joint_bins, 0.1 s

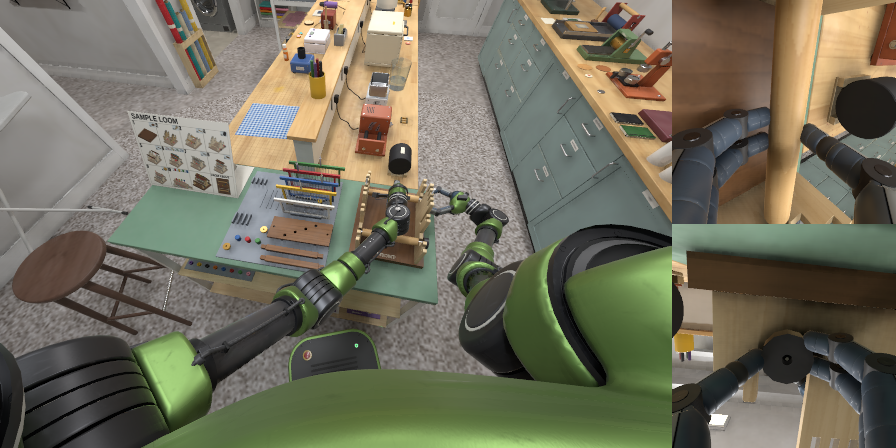R joints 50 30 44 93 -80 149, 573 -460 71, 37 92 -16, -92 34 -19, 30, tips 0 -23 144, 12 23 145, -12 25 145. L joints -54 36 52 -75 -34 -102, 615 -333 75, 60 -23 -77, 71 -28 64, 21, tips 0 20 144, 12 -18 147, -12 -17 147. Torso joints 648. Base. Camera 101 -16 779, 51 -9 -85, -17 -99 0

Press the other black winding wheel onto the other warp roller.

130 130 124 128 126 126 31 128 128 128 128 128 128 128 128 128 128 127 130 129 128 126 12 128 128 128 128 128 128 128 128 128 128 128 128 128
